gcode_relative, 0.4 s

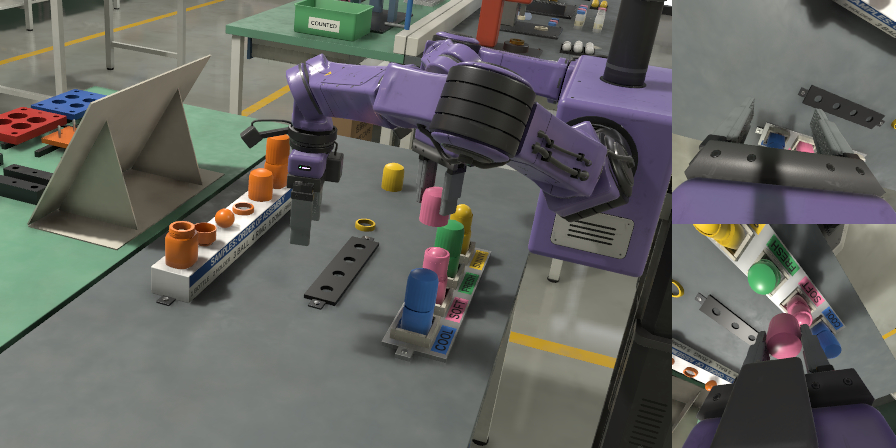R 289 102 179, 0 0 -100, -84 54 0, 46. L 446 280 171, 0 0 -100, 21 -98 0, 80. Base. Camera 70 1294 682, 28 -86 -42, -93 -35 9

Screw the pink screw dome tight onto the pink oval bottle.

T1 G91 G1 X-9.6 Y14.1 Z-9.5 A0.3 B0.0 C8.3 S37.1
